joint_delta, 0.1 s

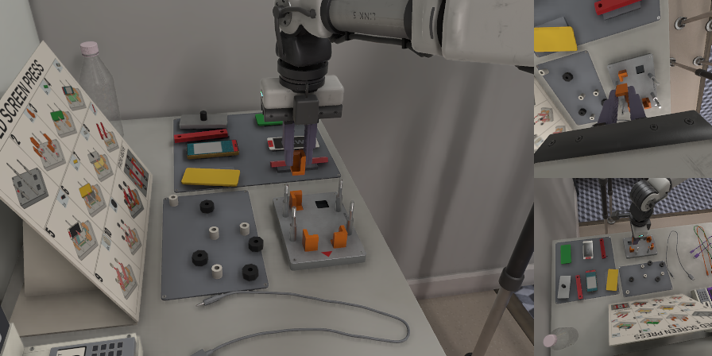R joints -71 99 97 125 87 79 24, 633 66 867, 1 1 -100, -97 -23 -1, 18. Torso joints 623. Base. Camera 619 706 1268, 8 -82 -57, -100 -10 0

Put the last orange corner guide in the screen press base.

R482492524560527483445492 B500500500
